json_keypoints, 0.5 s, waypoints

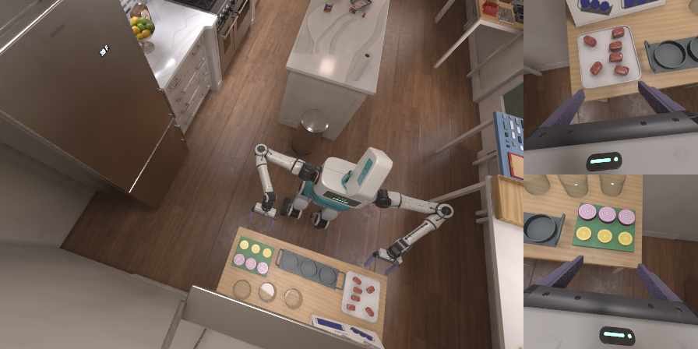R 410 -400 218, 53 0 -85, 0 -100 0, 128. L 410 397 217, 52 -1 -85, -1 -100 1, 128. Base. Camera 675 -416 1704, -38 -6 -92, -33 94 8
{"right": {"points": [346.9, -400.0, 319.9, 410.8, -326.1, 218.2, 410.1, -474.1, 217.9]}, "left": {"points": [347.3, 398.4, 319.2, 409.7, 323.4, 217.5, 410.7, 471.4, 216.6]}, "base": [0.0, 0.0, 0.000]}

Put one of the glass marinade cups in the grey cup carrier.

{"right": {"points": [348.3, -400.1, 319.2, 411.9, -326.1, 217.4, 411.3, -474.1, 217.1]}, "left": {"points": [349.1, 397.9, 318.8, 411.2, 322.9, 216.9, 412.2, 470.9, 216.0]}, "base": [132.6, -5.4, -0.084]}
